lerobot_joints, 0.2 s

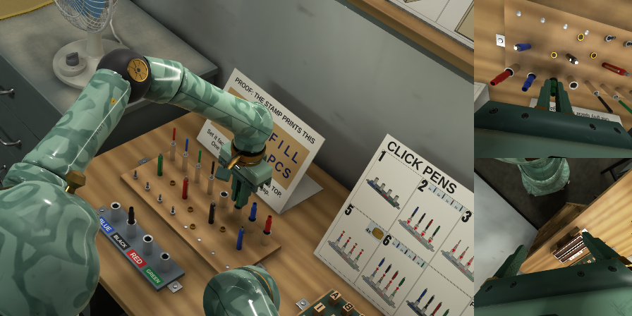R joints 127 12 -97 113 144 -95 125, 349 6 243, 0 0 -100, 0 100 0, 110. L joints -48 126 18 76 143 -66 46, 498 522 75, -1 0 -100, -50 87 1, 11. Torso joints 291. Base. Camera 166 -478 1159, 22 70 -68, 97 -21 10
{"right_j1.pos": 127.4, "right_j2.pos": 12.3, "right_j3.pos": -97.2, "right_j4.pos": 112.8, "right_j5.pos": 143.9, "right_j6.pos": -94.7, "right_j7.pos": 124.8, "right_grip.pos": 100, "left_j1.pos": -47.8, "left_j2.pos": 125.9, "left_j3.pos": 18.0, "left_j4.pos": 75.5, "left_j5.pos": 142.8, "left_j6.pos": -66.2, "left_j7.pos": 46.4, "left_grip.pos": 10, "t1.pos": 291.4, "forward.pos": 0.0, "left.pos": 0.0, "turn_left.pos": 0.0}

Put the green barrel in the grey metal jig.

{"right_j1.pos": 127.4, "right_j2.pos": 12.3, "right_j3.pos": -97.2, "right_j4.pos": 112.8, "right_j5.pos": 143.9, "right_j6.pos": -94.7, "right_j7.pos": 124.8, "right_grip.pos": 100, "left_j1.pos": -47.3, "left_j2.pos": 126.0, "left_j3.pos": 17.9, "left_j4.pos": 75.6, "left_j5.pos": 143.0, "left_j6.pos": -66.8, "left_j7.pos": 46.5, "left_grip.pos": 7, "t1.pos": 291.3, "forward.pos": 0.0, "left.pos": 0.0, "turn_left.pos": 0.0}
